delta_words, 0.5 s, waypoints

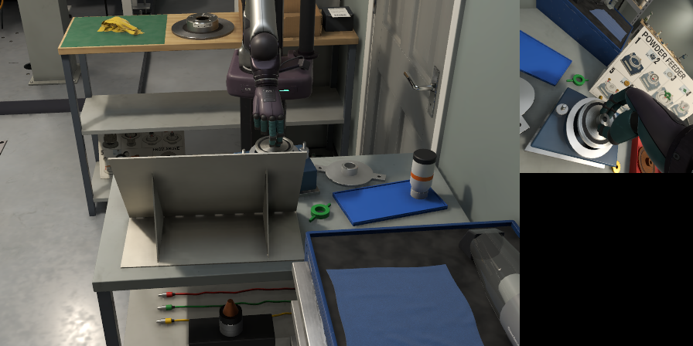R 34 817 1470, 0 100 0, 10 0 -100, 17, tips 15 30 124, 23 63 125, 5 62 125, -10 42 56, -22 42 51. Base. Camera 958, 0 53 85, 100 0 0

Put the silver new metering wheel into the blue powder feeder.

R down 23 away 1 tipaway 0 close 15t502519494i498490497m500490496r500500500l501499501 B500500500
